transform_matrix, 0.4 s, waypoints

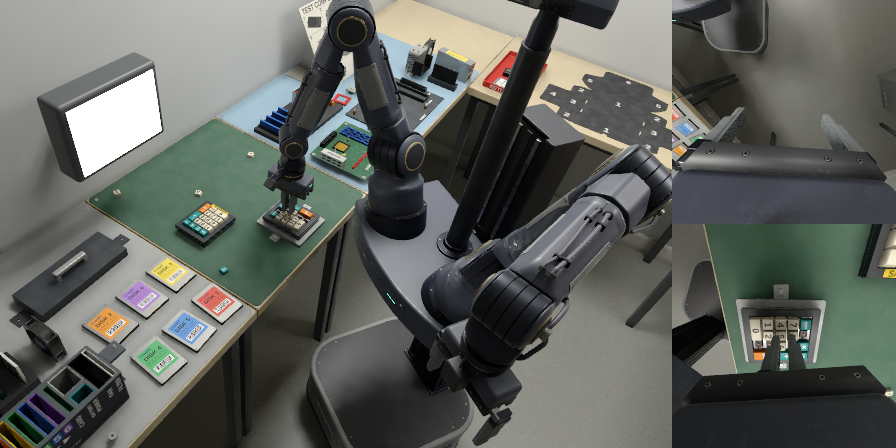R 288 -302 63, 0 0 -100, 62 -79 0, 10. L 327 413 357, 0 0 -100, 0 100 0, 110. Base. Camera 707 623 1054, -37 -60 -71, -90 42 11
right matrix: 0.785 0.619 0.003 0.288 0.619 -0.785 0.001 -0.302 0.002 0.001 -1.000 0.063; gripper: 0.010
left matrix: -1.000 0.000 -0.002 0.327 0.000 1.000 -0.001 0.413 0.002 -0.001 -1.000 0.357; gripper: 0.110
base: 0.000 0.000 0.000

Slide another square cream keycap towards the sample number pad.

right matrix: 0.287 0.958 0.000 0.325 0.958 -0.287 -0.007 -0.369 -0.007 0.002 -1.000 0.072; gripper: 0.030
left matrix: -1.000 0.000 -0.001 0.327 0.000 1.000 -0.001 0.413 0.001 -0.001 -1.000 0.357
